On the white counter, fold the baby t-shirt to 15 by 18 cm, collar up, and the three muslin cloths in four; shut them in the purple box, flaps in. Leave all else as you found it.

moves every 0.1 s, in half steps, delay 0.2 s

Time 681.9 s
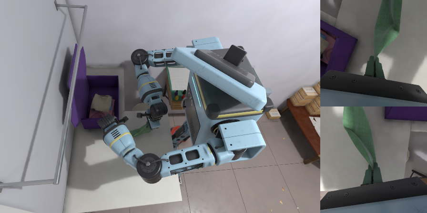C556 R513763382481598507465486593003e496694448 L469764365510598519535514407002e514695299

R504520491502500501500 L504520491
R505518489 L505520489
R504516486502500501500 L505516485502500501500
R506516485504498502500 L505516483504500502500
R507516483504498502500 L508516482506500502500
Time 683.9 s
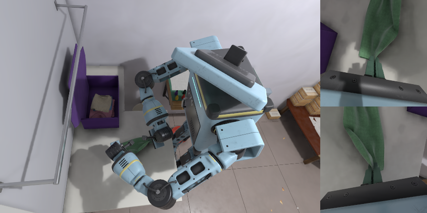C556 R519781365473594523462468587003e505706418 L476782345502594535538532413002e528704275

R505514483508498506500 L507514479509498504500
R505512483509498504500 L507512479508498506500
R507512483509498504500 L509512480510498507500
R507510483511498505500 L508512482511498505500
R503508488507498503500 L506510485508498501500
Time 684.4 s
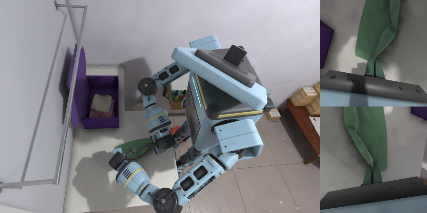C556 R521785360469590530461459583003e510708409 L478785340497590543539541417002e535707269

R501504494504498502500 L503504493504500502500
hold
L499500502
hold
R500500500500500500510 L500500500500500500510
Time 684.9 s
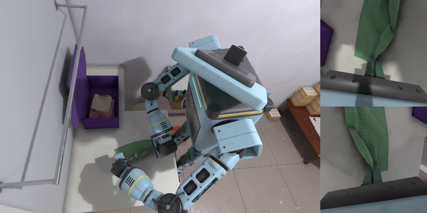C556 R522786358467588534461455580003e512709405 L479786337495588547539545420002e537708267

hold
hold
hold
R500500500500500500512 L500500500500500500512
hold
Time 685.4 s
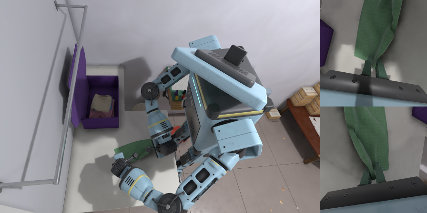C556 R522786358467588534461455580013e512709405 L479786338495588547539545420012e537708267

L501500498
R502500496 L502500496
R503500493496502498500 L502500494499502497500
R506500487494502498500 L504500491496504494500
R505500483493504497500 L506500487494504493500
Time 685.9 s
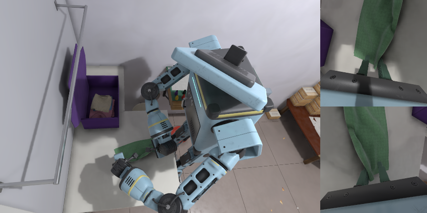C556 R522786358467588534461455580025e513709405 L479787337495588547538545419024e537708267

R508502477489504495500 L507502483493506491500
R508502475487504494500 L509504480491508490500
R508502475485504494500 L506502481492508488500
R509502473485504494500 L507502479490508487500
R511502474485504494500 L509502480490508487500
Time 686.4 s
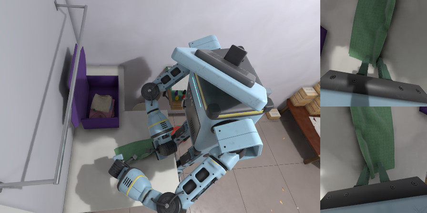C556 R524786352472592526462464585025e513710406 L481787333505591542537537415024e535707268

R511502474483506493500 L508502482490508487500
R510504476483504493500 L505502483491506490500
R507502479485504494500 L504500486493504491500
R504502486487502494500 L502496490492504492500
R504500491488502497500 L501492492492502494503
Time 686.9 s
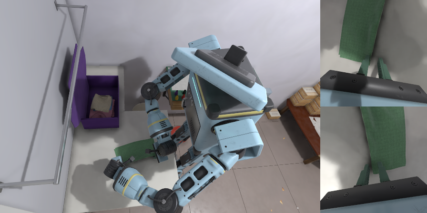C556 R527787346478597514464479591025e513712407 L483788328517593533535526410024e532705271

R503496497490502498500 L499488493492502494500
R501490498492500499503 L499484493491500496500
R498482499492500499500 L499478493490500498500
R498476499494500499500 L501474494490500498500
R499470502494500499500 L498472495490500498500
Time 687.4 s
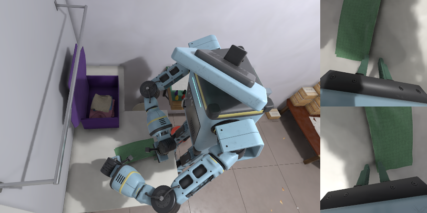C556 R527786344481598505465489593028e511711411 L483784326523594526535517408027e530702272

R499468502494500499503 L498476495493500497503
R497470501493500501500 L497478497494500498500
R497474501493498501500 L496480498494498498500
R494476504493496501500 L496484500496496498500
R490480509492494499500e482482523 L496486500499492497500
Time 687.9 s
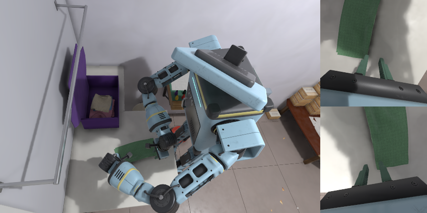C556 R527778344481598498465495594031e507708415 L483778324525595519535510407030e528698272

R483482514494488499500 L494488499499486497500
R474484519493480501503 L491488501497480497503
R467484525492474503500 L490490502498474495500
R463484530493470501500 L490490502498470495500
R458484532495468502500 L488490502498468495500
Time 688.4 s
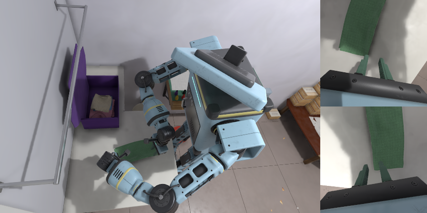C556 R522773348481598489454501589034e502703424 L481774324525595520547506412033e527697272

R453486532494464504500 L488490502498464495500
R452488531494462504500 L488492502499462493500
R450488531495462502504 L490494502499462493504
R451490529495462502500 L490494502501462494500e502494494
R451492522495462502500 L493496501501464494500
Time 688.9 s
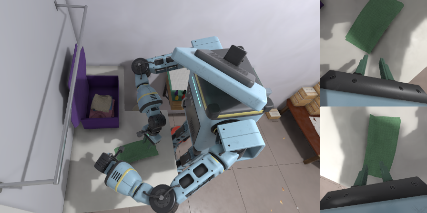C556 R510769356484596478428504569036e496695441 L478772325523594526573501431033e528697272

R454494515495466502500 L495496502501466494500
R457498508495468502500 L497498503501468494500
R460498502495470502500 L498498506500470496500
R460500498495470502500 L498500506502470496500
R462504497495470502500e498488506 L500502504502472496500
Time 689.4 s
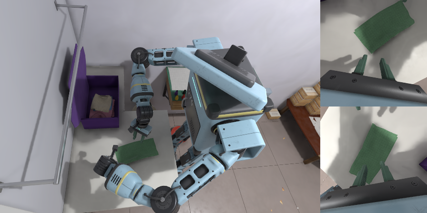C556 R498767360491595469409505542038e495690450 L476771326519593533591496458037e529696270

R462506497496472500500 L500504504502472496500
R463506495496472500500 L501504507501472498500
R463506495495470502500 L501506509503470499500
R463510495495470502500 L501506509503470499500
R461512494496470500500 L501508507503470499500
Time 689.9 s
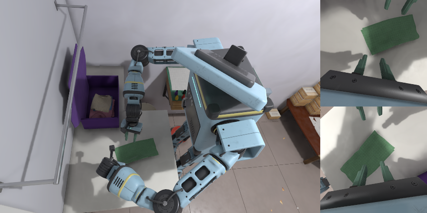C556 R488768359500593463402506516038e495689451 L476771327512592538598494484037e532697267

R463514490496470500500 L501508509504470502500
R462516492497470501500 L502510510504470502500
R462518492497470501500 L504510511502470501500
R463518490497470501500 L504512511502470501500
R461520490497468501500 L504514511504468502500
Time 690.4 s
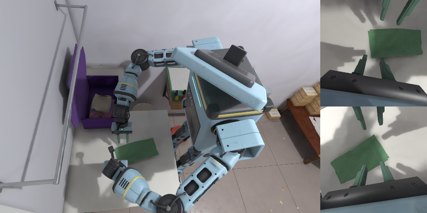C556 R478772357511591461401506488038e496695446 L477774330501591542599494512037e535699263

R464522489497468501500 L507514509503470503500e511500490
R477516492497480501500 L506510507501480503500
R491506496499492502500 L501502503
hold
hold
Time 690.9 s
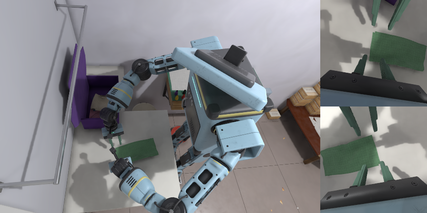C556 R470776355520590462406506465038e498700436 L478777332489590543593495535037e538699261

R500514496498500499500 L502516501
R501530492496500500503 L504532502502500501503
R506534492 L504536502
R504528491496500500500 L501530503
R501524494 L501526503501500503500
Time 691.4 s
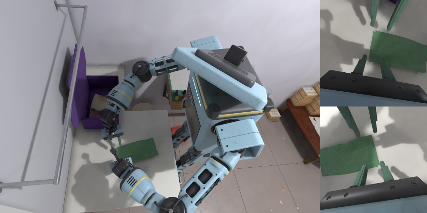C556 R470781354520590461407505465041e500704434 L478781332489589543593495535040e538702262

R502524496 L504524502
R501520498 L503520499
R503518499 L500516500
R500516500 L500514500
R499512502 L500512500
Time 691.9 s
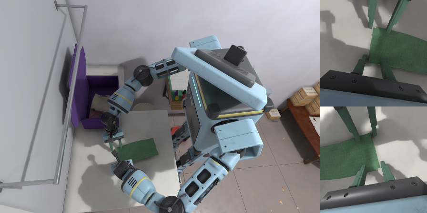C556 R470787352520589459407505465041e502707431 L479787333488589544593495535040e538705264

R500508500 L500510500
R500506500500500500496 L500506500500500500496
R502504501499500502500 L502506501
R504502502499500502495 L504504502499500502496
R504502502499500502500 L506504502
